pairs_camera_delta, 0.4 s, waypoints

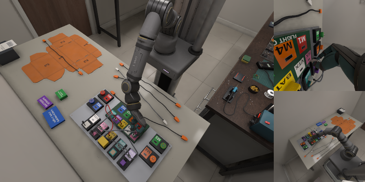R -12 194 649, -41 88 25, 82 47 -32, 3, tips 16 29 104, 13 50 106, 6 38 53. Base. Camera 696, 5 -57 -82

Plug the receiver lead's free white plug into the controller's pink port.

position x=+1 y=+0 z=+1 rotation rx=+0.3 ry=-0.1 rz=-0.3 grip=-3 thumb thumb_x=+0 thumb_y=+7 thumb_z=-2 index index_x=+1 index_y=-8 index_z=-2 middle middle_x=+0 middle_y=+0 middle_z=+0
